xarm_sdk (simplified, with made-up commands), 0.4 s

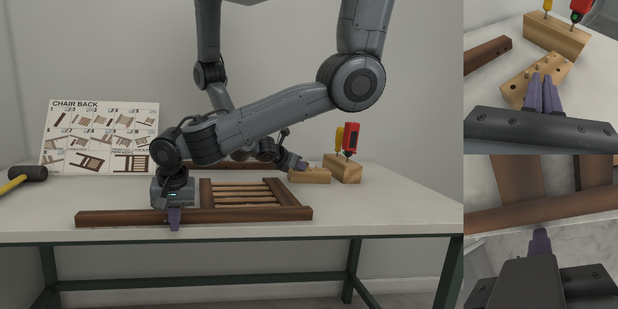R -155 60 19, 12 23 -97, 88 -47 0, 0. L 384 134 65, 91 0 -41, 0 -100 0, 6. Base. Camera -401 -497 349, 57 78 -25, 81 -58 4
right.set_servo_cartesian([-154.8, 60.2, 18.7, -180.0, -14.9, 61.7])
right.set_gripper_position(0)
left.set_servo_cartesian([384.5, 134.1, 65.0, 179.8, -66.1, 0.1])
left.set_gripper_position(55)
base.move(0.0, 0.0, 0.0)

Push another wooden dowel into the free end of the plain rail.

left.set_servo_cartesian([373.9, 141.8, 100.2, 177.3, -63.8, 3.9])
left.set_gripper_position(0)
base.move(-0.2, 0.0, 0.0)
